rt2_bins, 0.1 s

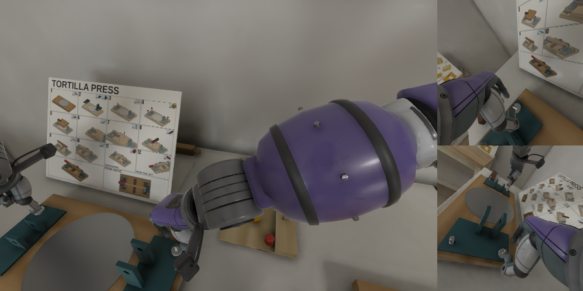R 353 153 62, 0 0 -100, 32 95 0, 15, tips 17 26 106, 17 68 108, 6 43 74, -10 40 66. L 348 514 63, 0 -1 -100, -32 -95 1, 15, tips 17 -26 106, 17 -68 108, 6 -43 74, -10 -41 66. Base. Camera 178 22 446, 78 20 -59, 25 -97 0

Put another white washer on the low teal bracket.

0 133 119 131 128 128 128 215 128 128 128 128 128 128 128 128 128 128 128 128 132 118 130 128 128 123 212 128 130 128 128 127 128 128 128 128 128 128 128 128 128 128
